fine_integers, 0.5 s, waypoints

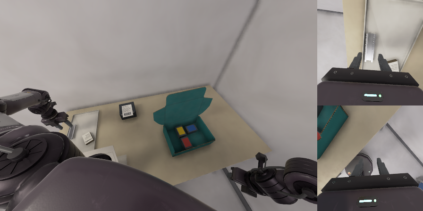R 333 -249 142, 20 0 -98, 0 -100 0, 40. L 179 761 84, -1 0 -100, 68 -74 0, 49. Base. Head 26 49. Camera 124 36 718, 59 29 -75, 43 -90 0
33347,-24857,14189,31220,-15,3143,4048,17873,76074,8388,-29237,-11423,108,4918,0,0,0,4489,8494

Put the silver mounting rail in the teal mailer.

33356,-24861,14186,31230,-17,3132,4048,18590,75392,2842,-29294,-11297,119,6718,4,-4,-1,4483,8494
